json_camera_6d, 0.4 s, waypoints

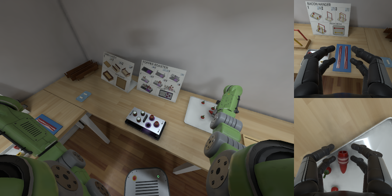R 579 145 801, 9 75 65, -84 41 -36, 41, tips 19 -29 147, 18 29 147, -18 28 147, -18 -29 147. L -700 73 498, -76 14 64, 38 -71 60, 40, tips 18 28 147, 18 -28 147, -18 -28 147, -18 28 147. Base. Camera 741, 0 -65 -76
{"right": {"position": [0.579, 0.145, 0.801], "rotation": [0.538, 0.516, -0.666, -0.838, 0.411, -0.358], "gripper": 0.041, "thumb": [0.019, -0.029, 0.147], "index": [0.018, 0.029, 0.147], "middle": [-0.018, 0.028, 0.147], "ring": [-0.018, -0.029, 0.147]}, "left": {"position": [-0.700, 0.073, 0.498], "rotation": [-0.533, -0.695, -0.482, 0.378, -0.705, 0.600], "gripper": 0.040, "thumb": [0.018, 0.028, 0.147], "index": [0.018, -0.028, 0.147], "middle": [-0.018, -0.028, 0.147], "ring": [-0.018, 0.028, 0.147]}, "base": [0.000, 0.000, 0.000]}

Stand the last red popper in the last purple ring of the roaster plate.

{"right": {"position": [0.579, 0.151, 0.808], "rotation": [0.537, 0.517, -0.666, -0.839, 0.412, -0.356], "gripper": 0.041, "thumb": [0.019, -0.028, 0.147], "index": [0.018, 0.028, 0.147], "middle": [-0.018, 0.028, 0.147], "ring": [-0.018, -0.029, 0.147]}, "left": {"position": [-0.700, 0.073, 0.498], "rotation": [-0.534, -0.695, -0.482, 0.378, -0.706, 0.599], "gripper": 0.040, "thumb": [0.018, 0.028, 0.147], "index": [0.018, -0.028, 0.147], "middle": [-0.018, -0.028, 0.147], "ring": [-0.018, 0.028, 0.147]}, "base": [0.000, 0.000, 0.000]}
